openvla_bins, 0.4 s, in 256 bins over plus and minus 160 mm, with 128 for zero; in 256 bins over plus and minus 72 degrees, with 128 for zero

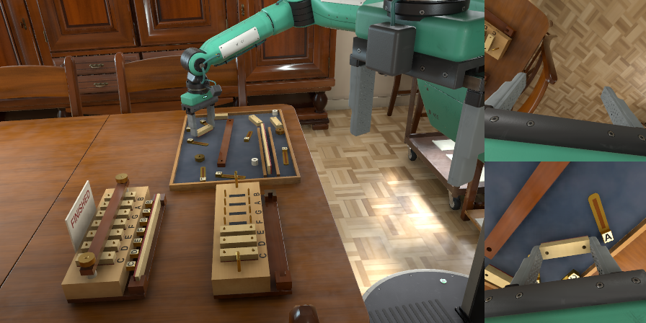R -123 -105 1339, 6 87 48, -63 41 -66, 67. L 154 -17 405, 6 87 48, 48 40 -78, 110. Base. Camera 576, -6 -88 -48

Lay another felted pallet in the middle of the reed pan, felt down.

139 136 68 128 138 134 133 128 128 128 128 128 128 255 128 128 128
